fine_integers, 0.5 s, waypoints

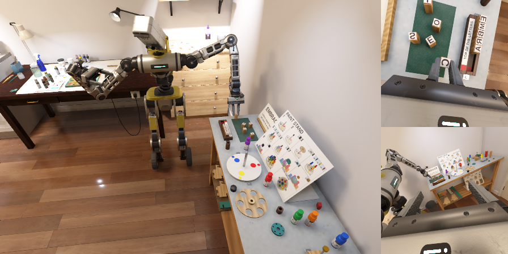R 317 -305 414, 31 93 -19, 95 -32 -3, 110. L 314 512 84, 48 0 -88, -2 -100 -1, 21. Base. Camera 1468 98 983, -76 6 -65, 9 100 -2
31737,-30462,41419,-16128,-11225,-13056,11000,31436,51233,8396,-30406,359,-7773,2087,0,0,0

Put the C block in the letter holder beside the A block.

31727,-30468,41418,-16122,-11225,-13054,11000,34036,43721,7784,-30446,-47,-7867,1188,-2,0,-4
